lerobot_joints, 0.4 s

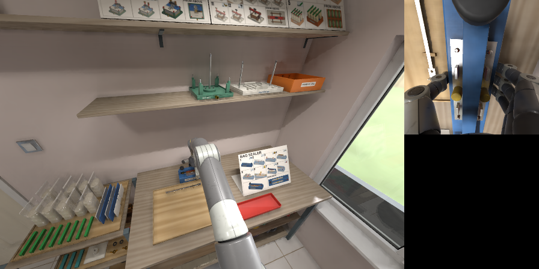R joints 1 65 -4 59 -13 66 -23, 774 -40 47, 0 0 -100, 100 -2 0, 88, tips 0 -57 176, 30 54 178, 0 54 178, -30 53 178. Torso joints 795. Base. Camera 26 131 886, 81 -25 -53, -29 -96 0
{"j1.pos": 1.1, "j2.pos": 64.9, "j3.pos": -4.5, "j4.pos": 58.9, "j5.pos": -12.9, "j6.pos": 66.3, "j7.pos": -22.7, "grip.pos": 58, "thumb_x.pos": 0.0, "thumb_y.pos": -56.8, "thumb_z.pos": 176.0, "index_x.pos": 30.3, "index_y.pos": 53.8, "index_z.pos": 178.2, "middle_x.pos": 0.0, "middle_y.pos": 54.3, "middle_z.pos": 178.3, "ring_x.pos": -30.3, "ring_y.pos": 53.3, "ring_z.pos": 178.1, "t1.pos": 794.7, "forward.pos": 0.0, "left.pos": 0.0, "turn_left.pos": 0.0}

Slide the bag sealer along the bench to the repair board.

{"j1.pos": 1.1, "j2.pos": 64.9, "j3.pos": -4.5, "j4.pos": 58.9, "j5.pos": -12.9, "j6.pos": 66.2, "j7.pos": -22.7, "grip.pos": 46, "thumb_x.pos": 0.0, "thumb_y.pos": -38.8, "thumb_z.pos": 174.1, "index_x.pos": 30.3, "index_y.pos": 42.1, "index_z.pos": 177.3, "middle_x.pos": 0.0, "middle_y.pos": 43.6, "middle_z.pos": 177.5, "ring_x.pos": -30.3, "ring_y.pos": 41.7, "ring_z.pos": 177.2, "t1.pos": 794.7, "forward.pos": 0.0, "left.pos": 0.0, "turn_left.pos": 0.0}
